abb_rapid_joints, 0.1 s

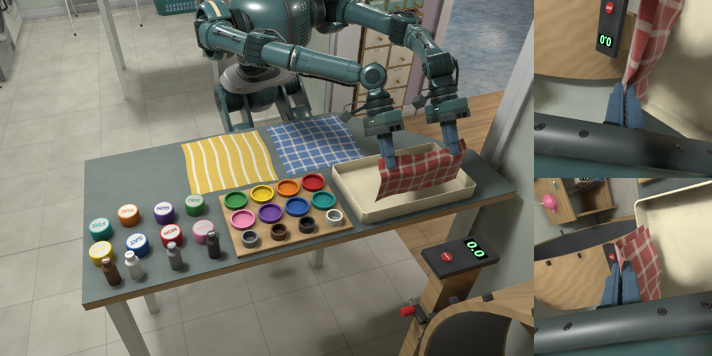R joints 102 -3 -110 40 -99 63 -32, 725 -39 154, 62 -11 -77, -76 12 -63, 2. L joints 92 14 -83 44 72 -61 -67, 753 135 151, 62 -10 -78, -77 13 -62, 2. Torso joints 291. Base. Camera 1304 -638 822, -67 32 -67, 44 90 -2
T_ROB_R: MoveAbsJ [102.3,-2.9,-110.1,39.8,-99.1,62.9,-32.1], vmax, fine, tool0;
T_ROB_R: g_MoveTo 2.4;
T_ROB_L: MoveAbsJ [92.2,14.1,-83.3,43.7,71.8,-60.5,-66.9], vmax, fine, tool0;
T_ROB_L: g_MoveTo 2.4;
Set_torso [290.7];
Set_base [0.0,0.0,0.0];

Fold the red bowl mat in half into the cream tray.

T_ROB_R: MoveAbsJ [102.3,-2.9,-110.2,39.9,-99.1,62.9,-32.0], vmax, fine, tool0;
T_ROB_R: g_MoveTo 0.0;
T_ROB_L: g_MoveTo 2.2;
Set_base [-0.1,0.0,0.0];
